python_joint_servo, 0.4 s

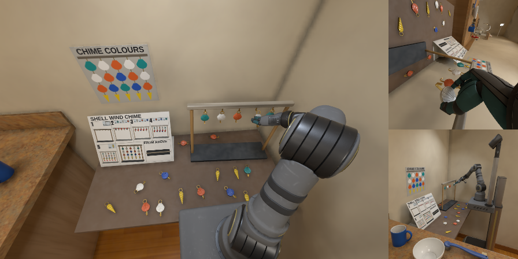R joints 33 17 -17 108 -110 -76 -8, 463 -189 340, 80 -5 -60, 6 100 0, 22, tips 13 15 105, 13 63 105, 5 36 58. Torso joints 588. Base. Head -7 49. Camera 17 149 818, 66 -8 -75, -12 -99 0
arm.servo_j([0.578, 0.298, -0.297, 1.885, -1.912, -1.329, -0.132])
arm.gripper.move(0.022)
arm.move_thumb(0.013, 0.015, 0.105)
arm.move_index(0.013, 0.063, 0.105)
arm.move_middle(0.005, 0.036, 0.058)
torso.move(0.588)
base.move(0.000, 0.000, 0.000)
head.move(-0.118, 0.848)

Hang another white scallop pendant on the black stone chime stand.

arm.servo_j([0.579, 0.315, -0.294, 1.869, -1.893, -1.320, -0.147])
arm.gripper.move(0.008)
arm.move_thumb(0.014, 0.020, 0.103)
arm.move_index(0.013, 0.060, 0.105)
